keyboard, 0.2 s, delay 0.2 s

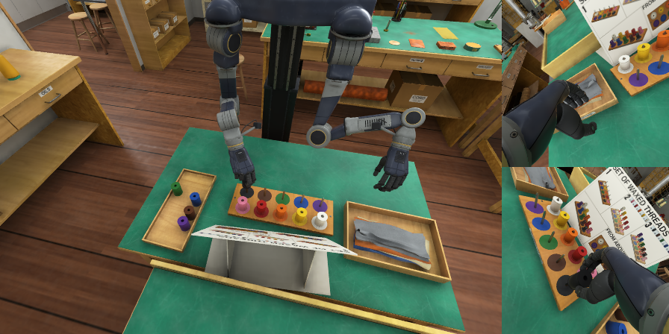R -14 718 538, 0 100 0, 43 0 -90, 31, tips 15 23 124, 24 69 125, 6 69 125, -10 43 56, -22 41 51. L 470 684 506, -12 99 2, 22 0 98, 47, tips 15 -16 124, 21 -78 125, 4 -78 125, -13 -78 122, -28 -80 109. Base. Camera 836, 0 77 64, 100 0 0

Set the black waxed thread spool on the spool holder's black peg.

R> f11 x15 L> x1
